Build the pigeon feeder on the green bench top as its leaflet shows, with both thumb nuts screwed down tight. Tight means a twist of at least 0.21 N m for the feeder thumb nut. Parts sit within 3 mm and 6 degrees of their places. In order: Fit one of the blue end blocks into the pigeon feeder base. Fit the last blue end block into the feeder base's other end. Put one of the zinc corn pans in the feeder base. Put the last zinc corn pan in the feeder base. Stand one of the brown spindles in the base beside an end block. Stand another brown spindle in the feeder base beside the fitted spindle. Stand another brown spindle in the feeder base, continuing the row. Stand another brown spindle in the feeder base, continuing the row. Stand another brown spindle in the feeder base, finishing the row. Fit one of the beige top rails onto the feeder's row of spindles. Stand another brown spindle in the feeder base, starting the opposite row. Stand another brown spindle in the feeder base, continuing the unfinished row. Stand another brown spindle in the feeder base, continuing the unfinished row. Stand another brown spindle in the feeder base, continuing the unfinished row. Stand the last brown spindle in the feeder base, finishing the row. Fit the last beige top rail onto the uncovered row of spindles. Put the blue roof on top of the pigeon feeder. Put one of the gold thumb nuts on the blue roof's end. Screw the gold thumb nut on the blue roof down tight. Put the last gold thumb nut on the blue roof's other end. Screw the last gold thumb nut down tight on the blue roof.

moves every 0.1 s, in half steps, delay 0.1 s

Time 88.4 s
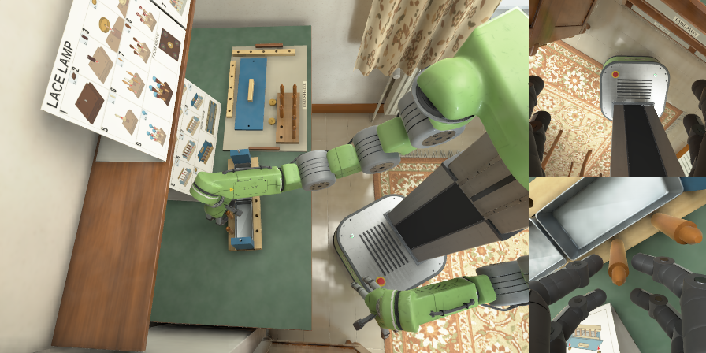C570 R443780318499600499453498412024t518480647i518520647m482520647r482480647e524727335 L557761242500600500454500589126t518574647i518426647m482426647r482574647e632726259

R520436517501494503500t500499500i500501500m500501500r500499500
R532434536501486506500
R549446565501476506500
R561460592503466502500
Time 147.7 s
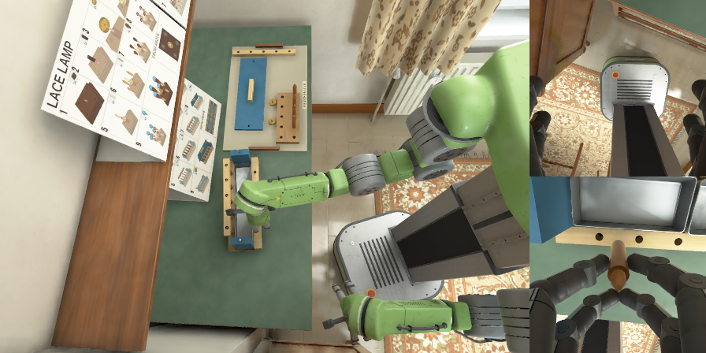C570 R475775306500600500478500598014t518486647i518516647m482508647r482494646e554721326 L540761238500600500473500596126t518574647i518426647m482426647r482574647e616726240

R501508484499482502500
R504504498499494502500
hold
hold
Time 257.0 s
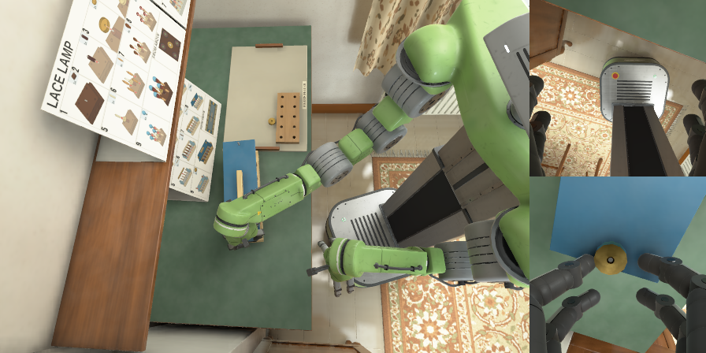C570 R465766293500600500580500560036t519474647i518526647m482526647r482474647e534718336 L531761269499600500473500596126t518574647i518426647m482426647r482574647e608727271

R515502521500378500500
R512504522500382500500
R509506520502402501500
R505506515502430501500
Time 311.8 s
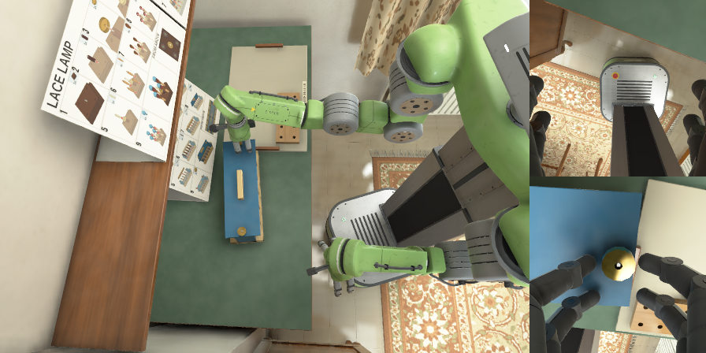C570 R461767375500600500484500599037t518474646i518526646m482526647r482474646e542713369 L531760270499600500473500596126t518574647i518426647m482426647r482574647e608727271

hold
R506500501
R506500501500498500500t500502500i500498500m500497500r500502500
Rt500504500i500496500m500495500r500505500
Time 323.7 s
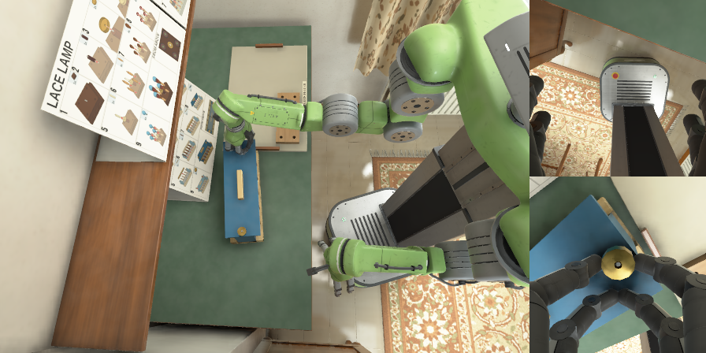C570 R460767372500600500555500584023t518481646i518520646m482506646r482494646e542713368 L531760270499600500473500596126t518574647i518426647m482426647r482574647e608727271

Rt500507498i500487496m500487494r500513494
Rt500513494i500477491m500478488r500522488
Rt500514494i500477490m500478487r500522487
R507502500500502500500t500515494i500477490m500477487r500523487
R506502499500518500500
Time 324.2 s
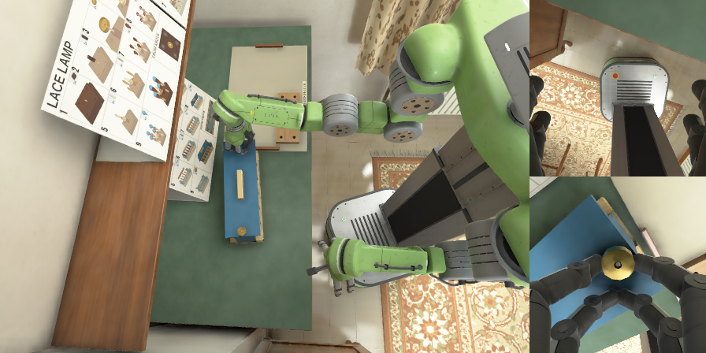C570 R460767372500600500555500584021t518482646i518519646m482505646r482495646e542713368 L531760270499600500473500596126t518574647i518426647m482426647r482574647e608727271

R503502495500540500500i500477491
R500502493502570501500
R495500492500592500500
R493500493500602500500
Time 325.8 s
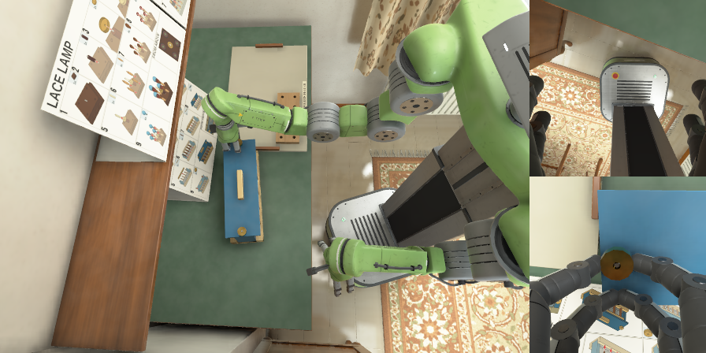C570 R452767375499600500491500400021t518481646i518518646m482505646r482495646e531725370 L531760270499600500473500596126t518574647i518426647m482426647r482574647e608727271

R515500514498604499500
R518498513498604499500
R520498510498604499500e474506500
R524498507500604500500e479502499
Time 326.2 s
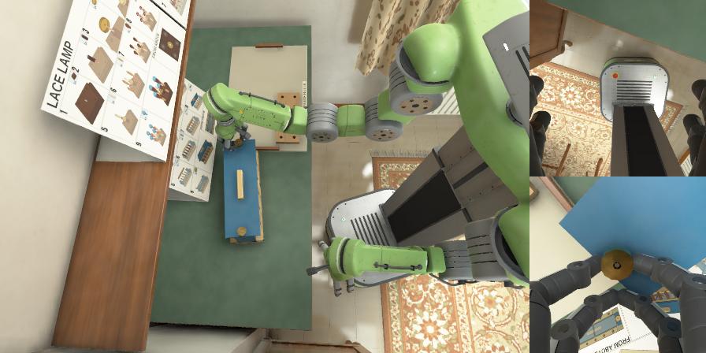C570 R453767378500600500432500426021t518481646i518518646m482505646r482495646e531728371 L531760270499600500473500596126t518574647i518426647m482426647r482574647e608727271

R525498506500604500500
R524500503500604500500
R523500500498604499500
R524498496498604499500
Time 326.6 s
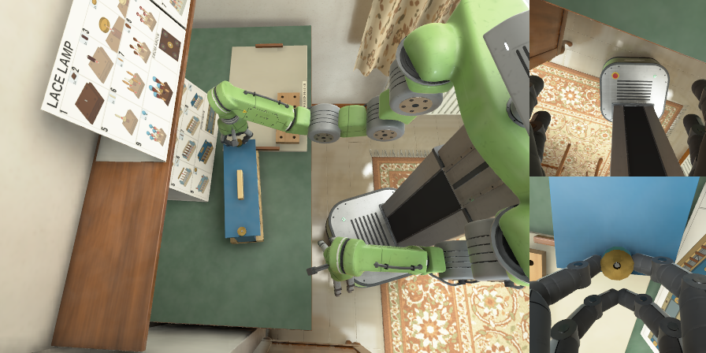C570 R456767380499600500400499500021t518481646i518518646m482505646r482495646e533731372 L531760270499600500473500596126t518574647i518426647m482426647r482574647e608726271

R523498493498602499500
R520498494500584500500
R517498492498560499500t500513495i499484494m500482491r500518491 L506504499
R512498491497534501500t500505498i500495498m500494497r500506497
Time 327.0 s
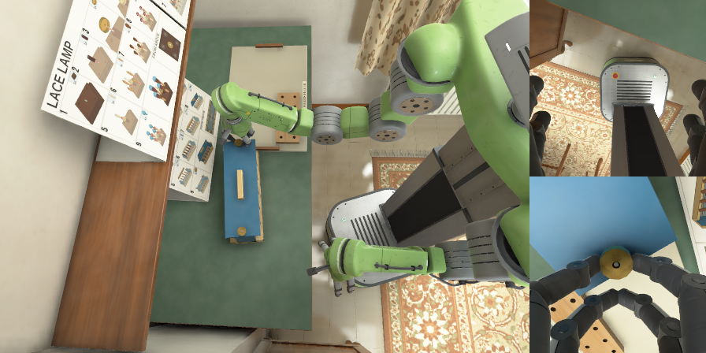C570 R459767379499600501414499552021t518481646i518518646m482505646r482495646e534733371 L531760269499600500473500596126t518574647i518426647m482426647r482574647e608727271

Rt499500500i500501500m500501500r500499500
Rt500499500i500501500m500501500r500499500
Rt500499500i500502500m500501500r500499500
Rt500498500i500502500m500502500r500498500
Rt500495500i500506500m500507500r500493500
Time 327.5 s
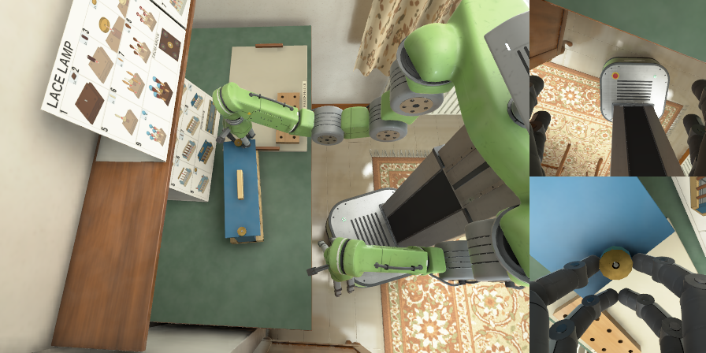C570 R459767379499600501420499559026t518478647i518520647m482507647r482492647e535733371 L531761269499600500473500596126t518574647i518426647m482426647r482574647e608727271

R509498496t501490500i500508500m500516500r500484500
Rt501492500i500506500m500517500r500483500
Rt501496500i500502500
R508498495498498499500i500499500r500493500
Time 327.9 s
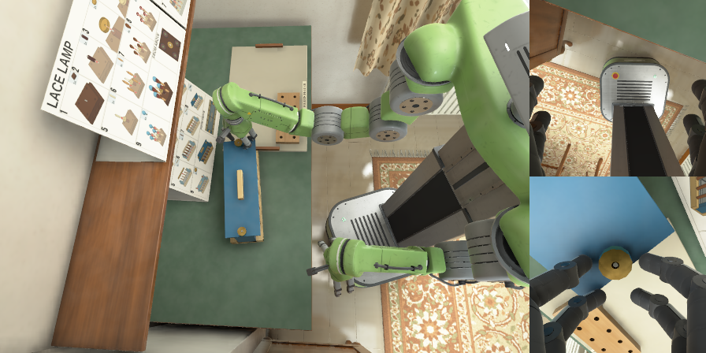C570 R459767379499600501420499559042t519469647i518527647m482522647r482478646e535733371 L531760270499600500473500596126t518574647i518426647m482426647r482574647e608727271

R507496497498482499500t500502500
R504494498498458499500
R499492502500428500500t500503499i500495499m500496499r500504499
R491494506502402501500t500509497i500486496m500486496r500514496
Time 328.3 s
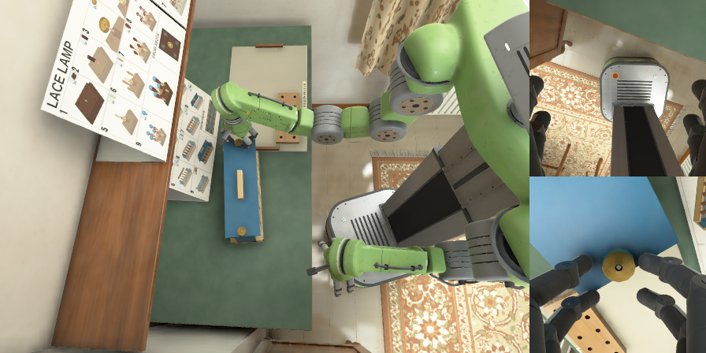C570 R458766378500600500409500543039t519471647i518526647m482526647r482474646e535732371 L531761269499600500473500596126t518574647i518426647m482426647r482574647e608727271

R491496504500390500500t500501500i500499500m500499500r500501500
R490498501500388500500t500500501i500505501m500504501r500496501
R493498496502390501500i500508502m500508502r500492502
R493498493502390501500i500504501
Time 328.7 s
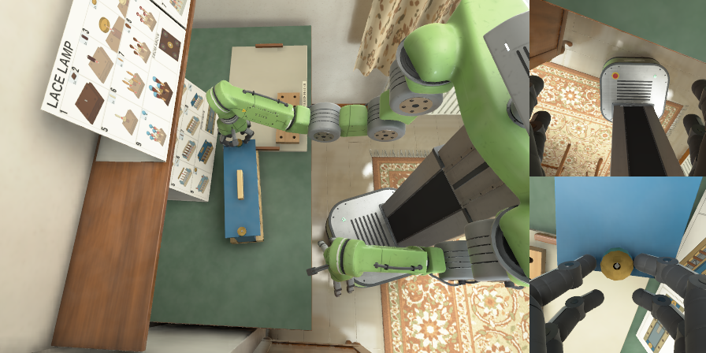C570 R454766379500600500409500459035t519474646i518525646m482524646r482476646e532727372 L531761270499600500473500596126t518574647i518426647m482426647r482574647e608727271

R495498490502388501500
R497498486500388500500
R501500484500388500500
R502500485500390500500
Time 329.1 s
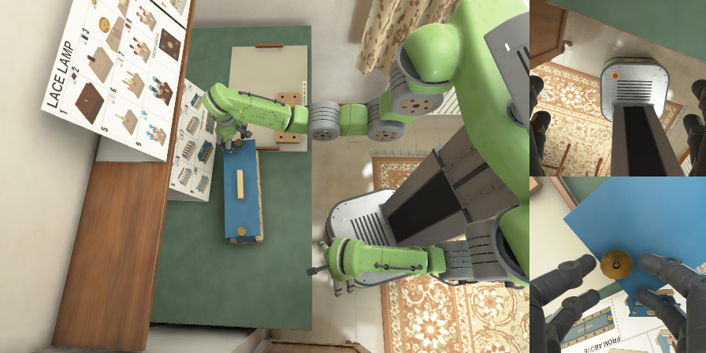C570 R452766377500600500456500410037t519474647i518526647m482526646r482474646e531724371 L531760269499600500473500596126t518574647i518426647m482426647r482574647e608727271

R505500484502388501500
R508500484501388503500
R513500482500390500500
R517500484500390500500
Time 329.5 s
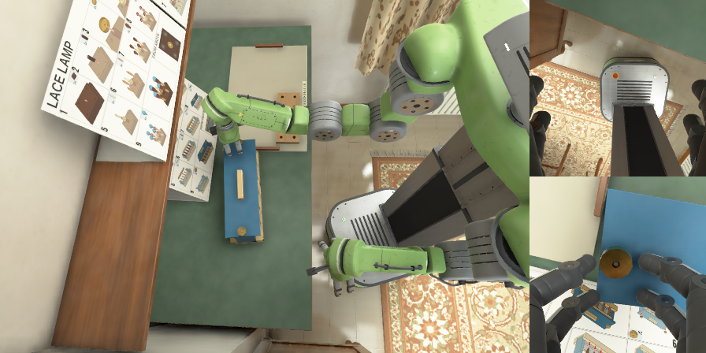C570 R452766373500600500542500409037t519474647i518526647m482526646r482474646e532721369 L531761269499600500473500596126t518574647i518426647m482426647r482574647e608727271

R517500487500388500500
R520502491500388500500
R521502492500390500500
R524502496502390501500
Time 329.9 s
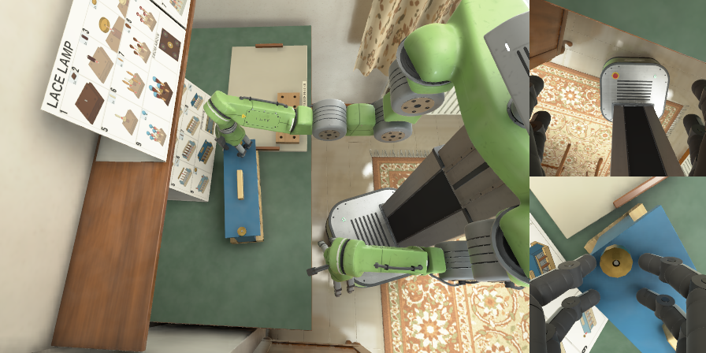C570 R454766371500600500590500457037t519474647i518526647m482526646r482474646e535718368 L531761269499600500473500596126t518574647i518426647m482426647r482574647e608727271

R524502499502388501500
R524502503500388500500
R523502505500390500500
R521504508500394500500
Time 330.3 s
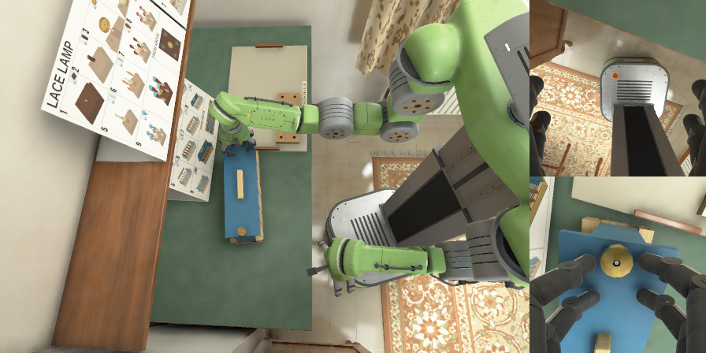C570 R458766370500600500594500534037t519474647i518526647m482526646r482474646e539716368 L531760269499600500473500596126t518574647i518426647m482426647r482574647e608727271

R518506509500412500500
R515506507500436500500
R509504505500466500500
R508504502500488500500
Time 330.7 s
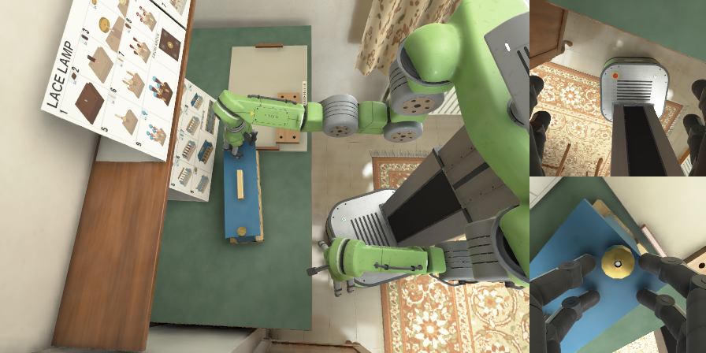C570 R460766372500600500562500579037t519474647i518526647m482526646r482474646e542713368 L531761269499600500473500596126t518574647i518426647m482426647r482574647e608727271

hold
hold
R507500500500496500500
R508502502500492500500t500503500i500497500m500498500r500502500
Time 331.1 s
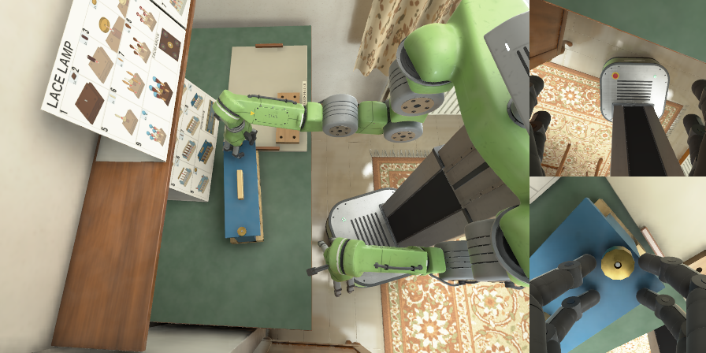C570 R460767372500600500560500580037t519474647i518526647m482526646r482474646e542713368 L531761269499600500473500596126t518574647i518426647m482426647r482574647e608727271

R508502502500492500500t500505500i500494500m500495500r500504500
Rt500505500r500504500
Rt500505500i500494500m500495500r500504500
Rt500505500i500494500m500495500r500504500
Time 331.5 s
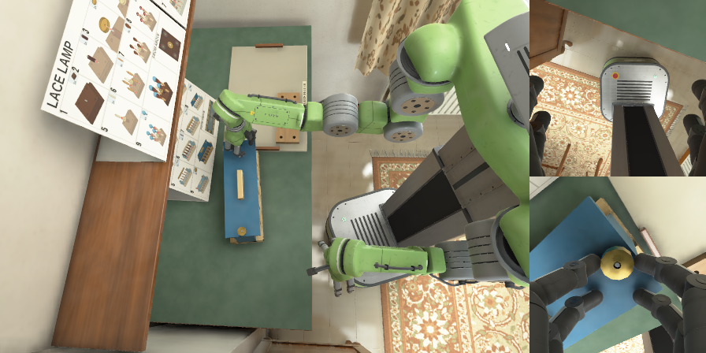C570 R460767372500600500556500583027t519479647i518521647m482521646r482478646e542713368 L531761269499600500473500596126t518574647i518426647m482426647r482574647e608727271

Rt500505500i500494499m500495500r500504500
Rt500499500i500499499m500495500r500504500
Rm500495500r500504500
Rm500495500r500504500
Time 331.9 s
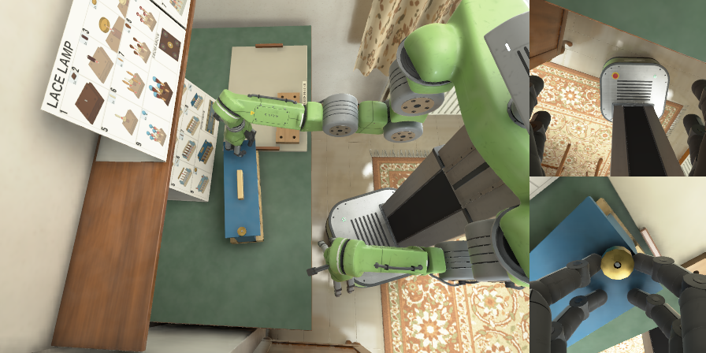C570 R460766372500600500556500583025t519480647i518520647m482516646r482482646e542713368 L531761269499600500473500596126t518574647i518426647m482426647r482574647e608727271

Rm500495500r500504500
Ri500499500m500495500r500504500
Rm500495500r500504500
Rm500495500r500504500
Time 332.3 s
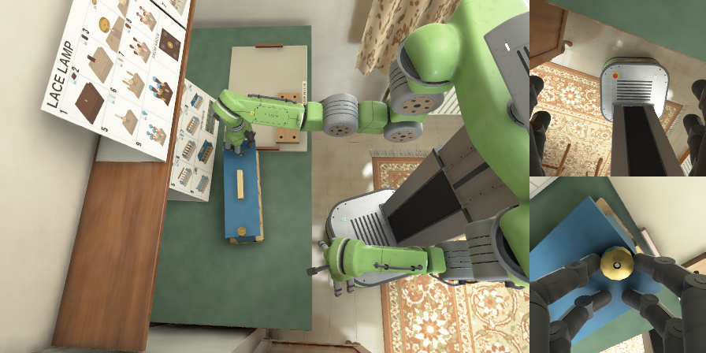C570 R460767372500600500556500583026t519479647i518521647m482510647r482487646e542713368 L531760270499600500473500596126t518574647i518426647m482426647r482574647e608727271

Rm500495500r500504500
Rm500496500r500504500
Rr500504500
Rr500505500
Rt500502499i500497499m500498499r500501499
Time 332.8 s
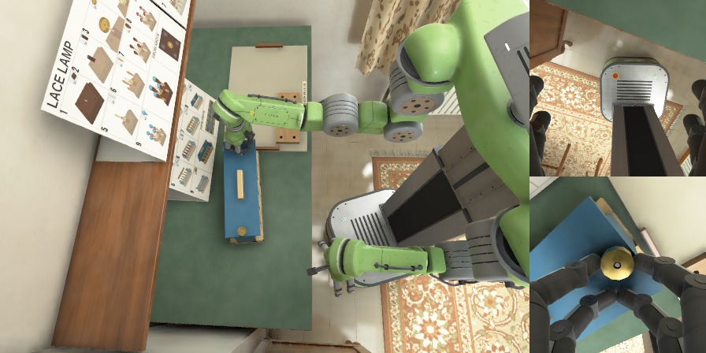C570 R460767372500600500556500583026t519479647i518521647m482506647r482492647e542713368 L531761269499600500473500596126t518574647i518426647m482426647r482574647e608727271

Rt500508498i500489497m500489495r500509496
Rt500514495i500480492m500481489r500517490
R507502500500504500500t500516494i500476490m500477487r500522488
R506502499500520500500
R503500495502540501500
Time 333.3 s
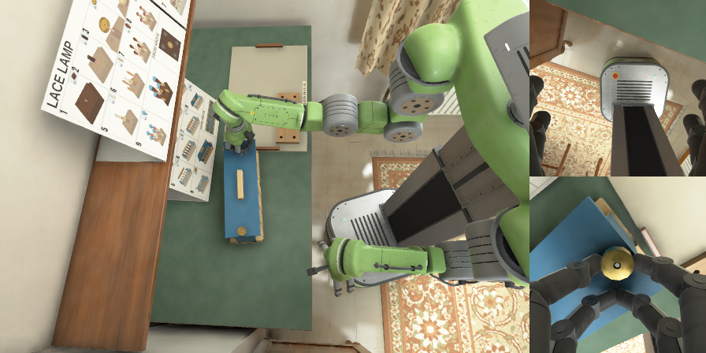C570 R460767372500600500558500581021t519481646i518518646m482503646r482493646e542713368 L531761269499600500473500596126t518574647i518426647m482426647r482574647e608727271

R500500493502568501500t500516494
R495500492500590500500
R493500493499602502500
R491500495499604502500
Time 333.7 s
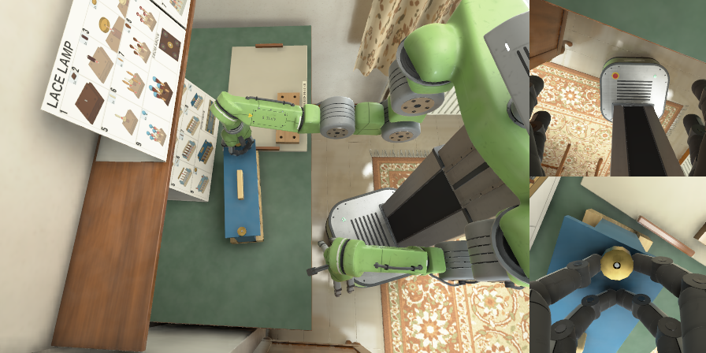C570 R458767371500600500591500542021t519481646i518518646m482503646r482493646e540715368 L531760269499600500473500596126t518574647i518426647m482426647r482574647e608727271

R491500499500604500500
R492500502500604500500
R492500505500604500500
R493500507500604500500
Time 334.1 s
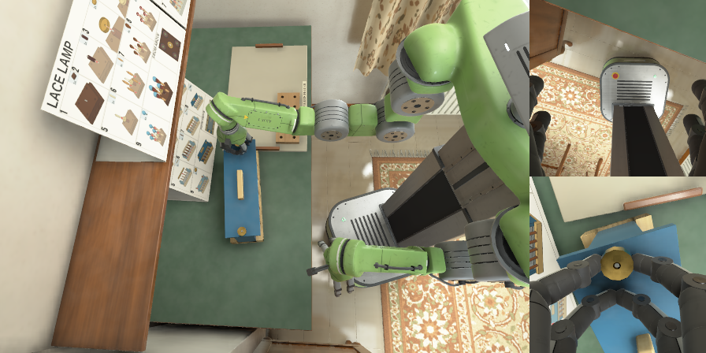C570 R455767371500600500596500470021t519481646i518518646m482503646r482493646e536719368 L531761269499600500473500596126t518574647i518426647m482426647r482574647e608727271

R495500511500604500500
R497500512500604500500
R501500514500604500500
R502498515500604500500
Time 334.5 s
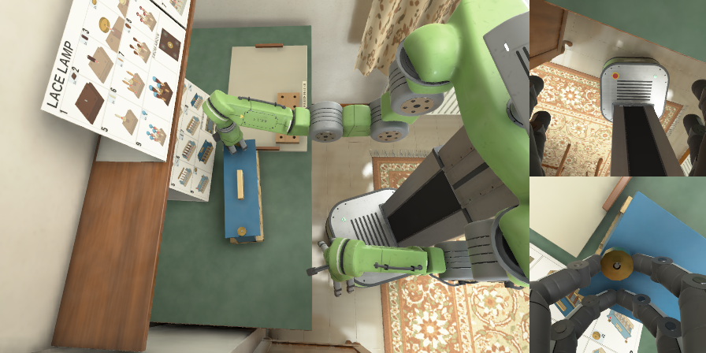C570 R452767373500600500551500414021t518481646i518518646m482503646r482493646e533722369 L531761269499600500473500596126t518574647i518426647m482426647r482574647e608727271

R505498515500604500500
R508498517500604500500
R511498516500602500500
R514498516500602500500
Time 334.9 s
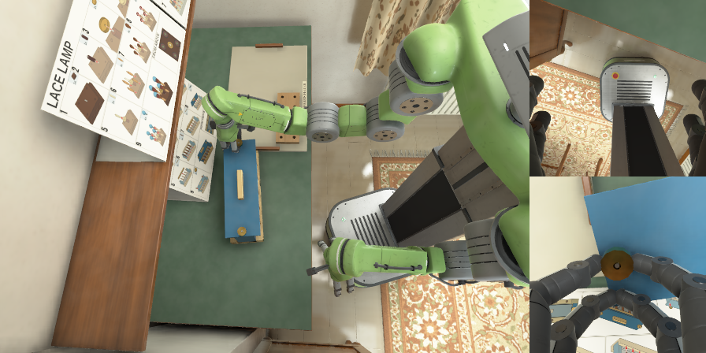C570 R452767376500600500471500404021t518482646i518519646m482503646r482493646e531726371 L531760270499600500473500596126t518574647i518426647m482426647r482574647e608727271

R518498513500604500500
R520498513500604500500e474506500
R523498509498602499500
R522498506498602499500
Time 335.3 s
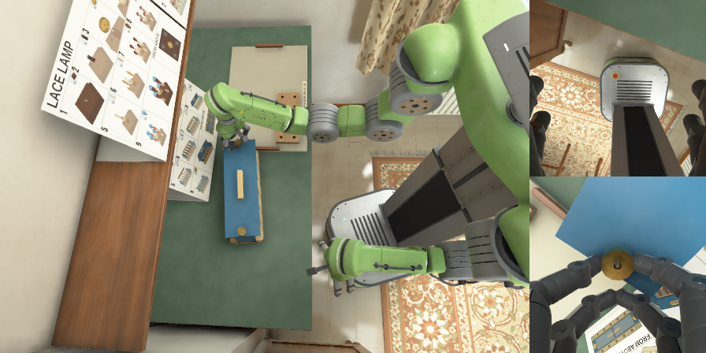C570 R454767379499600500415500448021t518482646i518519647m482503646r482493646e532729372 L531761270499600500473500596126t518574647i518426647m482426647r482574647e608726271

R523498505500604500500
R525498501500604500500
R524498499500604500500
R524498496498600499500
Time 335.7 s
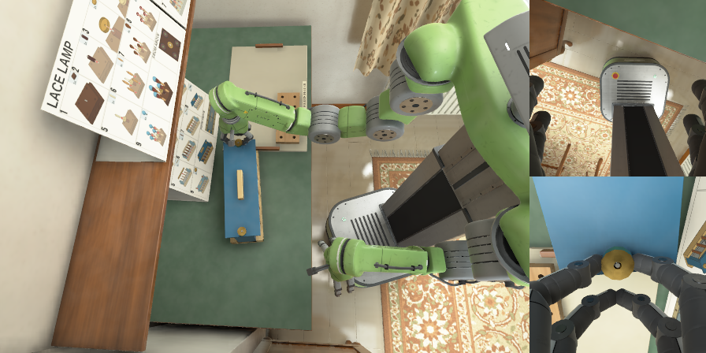C570 R457767379499600500401499510021t519482646i518519646m482503646r482493646e533732372 L531760270499600500473500596126t518574647i518426647m482426647r482574647e608727271

R520498494498582499500
R517498492496562500500t500512495i500483493m500483491r500517492
R513498494497534501500t500504499i500494499m500494498r500506498
Rt500499500i500501500m500501500r500499500
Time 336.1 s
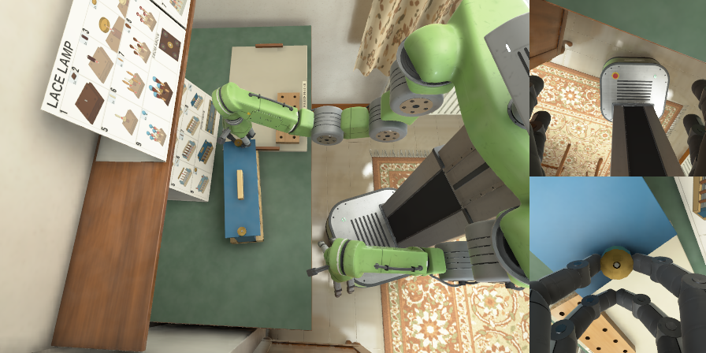C570 R459767379499600501419499558021t519481647i518518646m482503646r482493646e535733371 L531761269499600500473500596126t518574647i518426647m482426647r482574647e608727271

Rt500499500m500501500r500499500
Rt500499500i500502500m500502500r500498500
Rt500498500i500502500
Rt500495500i500505500m500507500r500493500
Rt500490500i500508500m500516500r500485500
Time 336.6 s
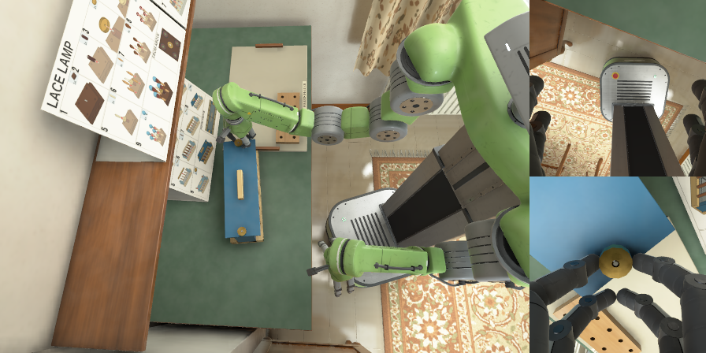C570 R459767379499600501420499560027t519478647i518521647m482506647r482490646e535733371 L531761269499600500473500596126t518574647i518426647m482426647r482574647e608727271

Rt499489500i500506500m500518500r500485500
Rt499490500i500502500m500514500
R509498494498498499500
R507496497498480499500t500500499
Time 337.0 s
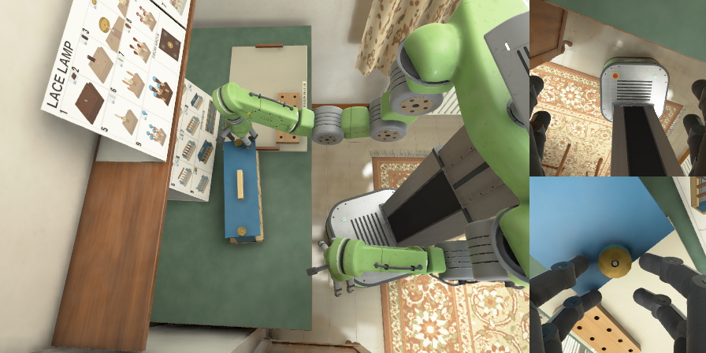C570 R459767379499600501420499559044t518466647i518527647m482524647r482475646e535733371 L531761270499600500473500596126t518574647i518426647m482426647r482574647e608727271

R503492499497458501500t500504500
R497492501498428499500m500501500
R492494505502402501500t500504501
R491496504502390501500t500504500
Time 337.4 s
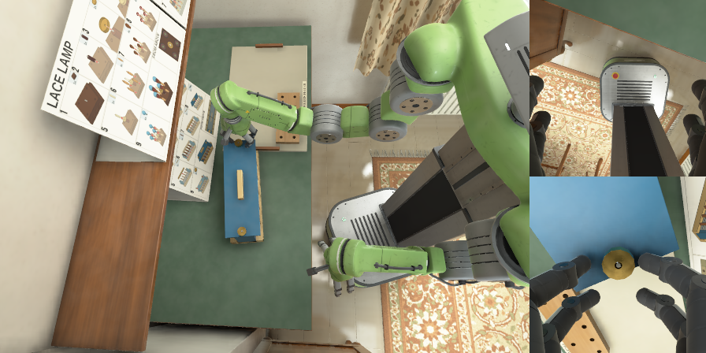C570 R458766379500600500404500526041t518469646i518526647m482526647r482474646e534731372 L531760270499600500473500596126t518574647i518426647m482426647r482574647e608727271

R490498501502388501500i500494499m500495499r500505499
R490498496500388500500t500509497i500486496m500486496r500514496
R493498493500390500500t500502500i500501500m500501500r500499500
R495498490502390501500
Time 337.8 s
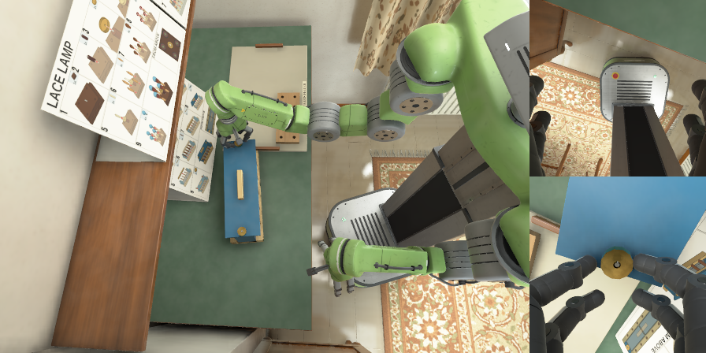C570 R454766378500600499419500442028t518477645i518521646m482518645r482482644e532726372 L531761270499600500473500596126t518574647i518426647m482426647r482574647e608727271

R498500487502388501500i500507501
R501500484500388500500i500503501r500496501
R503500483500388500500i500501500
R505498484502390501500
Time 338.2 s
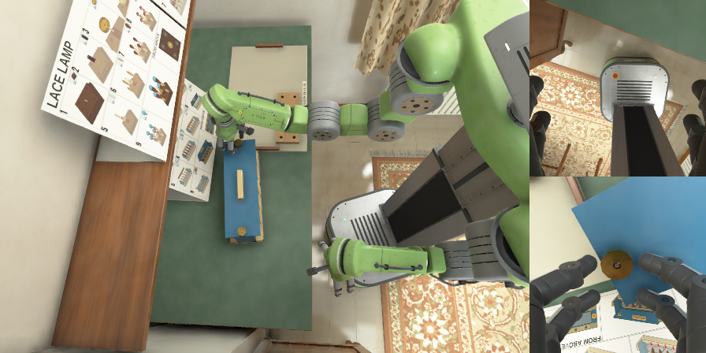C570 R452766376500600500475500403036t518475646i518527647m482526646r482474646e531724371 L531760269499600500473500596126t518574647i518426647m482426647r482574647e608727271

R509500485502390501500
R512500484500388500500
R516500486500388500500
R517500487500390500500
